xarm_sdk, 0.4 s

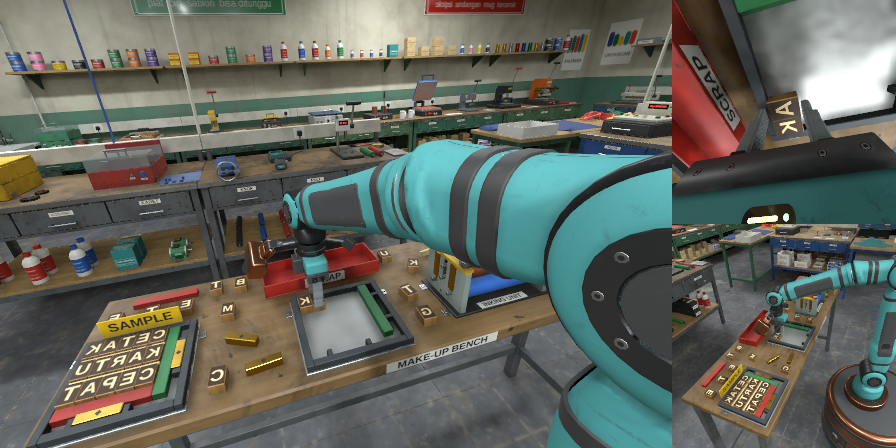R 621 23 40, -1 0 -100, -99 16 1, 47. Camera 71 209 498, 82 -37 -43, -43 -90 -5
arm.set_servo_cartesian([620.7, 22.8, 40.2, 179.6, 0.0, -99.0])
arm.set_gripper_position(362)

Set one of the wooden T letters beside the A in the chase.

arm.set_servo_cartesian([685.6, 62.3, 78.5, 179.7, 0.0, -98.5])
